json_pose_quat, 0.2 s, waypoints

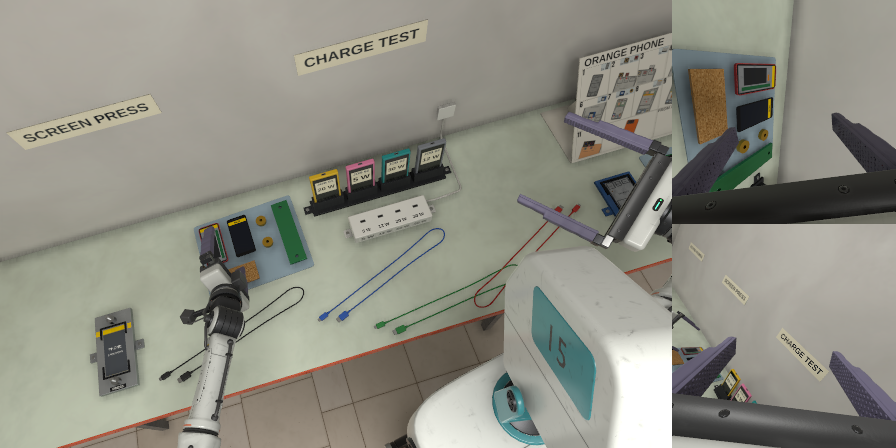R 348 -203 577, 88 46 -7, 45 -79 42, 128. L 665 339 148, 84 -15 -53, 54 14 83, 128. Base. Camera 105 226 1215, 42 -13 -90, -44 -90 -7
{"right": {"position": [0.348, -0.203, 0.577], "rotation": [0.015, -0.656, -0.324, -0.681], "gripper": 0.128}, "left": {"position": [0.665, 0.339, 0.148], "rotation": [0.408, 0.598, 0.636, 0.266], "gripper": 0.128}, "base": [0.000, 0.000, 0.000]}

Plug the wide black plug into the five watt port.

{"right": {"position": [0.348, -0.202, 0.577]}, "left": {"position": [0.646, 0.378, 0.106], "rotation": [0.280, 0.616, 0.687, 0.264]}}
